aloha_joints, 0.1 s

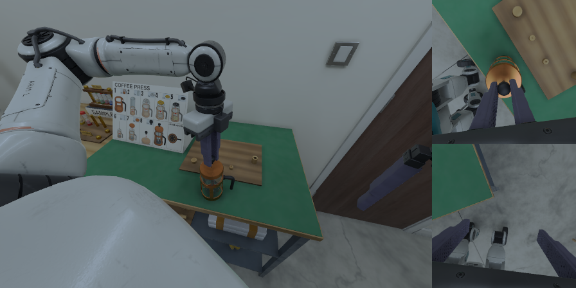R joints 115 34 -93 101 -67 97 -112, 422 -128 235, 0 0 -100, 0 -100 0, 128. L joints 132 64 -117 125 111 -89 150, 348 271 178, 0 0 -100, 100 6 0, 22. Torso joints 365. Base. Head 42 40. Camera 133 57 492, 57 51 -64, 67 -74 0
[2.307, 1.120, -2.046, 2.189, 1.931, -1.562, 2.626, 0.17, 2.010, 0.588, -1.625, 1.762, -1.175, 1.686, -1.953, 1.00, 0.365, 0.000, 0.000, 0.000, 0.736, 0.699]

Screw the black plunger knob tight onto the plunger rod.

[2.286, 1.125, -2.037, 2.192, 1.918, -1.559, 2.513, 0.00, 2.009, 0.586, -1.625, 1.760, -1.175, 1.686, -1.954, 1.00, 0.365, 0.000, 0.000, 0.000, 0.733, 0.700]
